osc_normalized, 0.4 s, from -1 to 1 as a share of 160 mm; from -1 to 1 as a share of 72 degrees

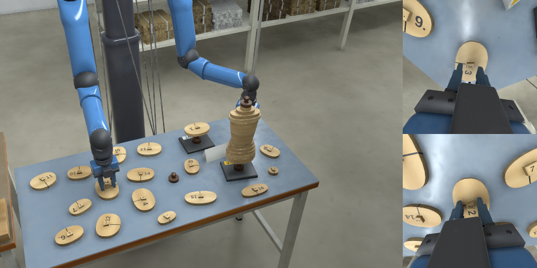R 499 -246 26, 0 0 -100, 3 -100 0, 34. L 393 410 49, 0 0 -100, -69 -73 0, 34. Base. Camera 1663 -407 1166, -71 34 -62, 41 91 3

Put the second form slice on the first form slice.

[-0.001, 0.001, -0.006, -0.001, 0.002, 0.001, 1.00, 0.000, 0.000, 0.000, 0.000, 0.000, 0.000, 0.28, 0.000, 0.000, 0.000]
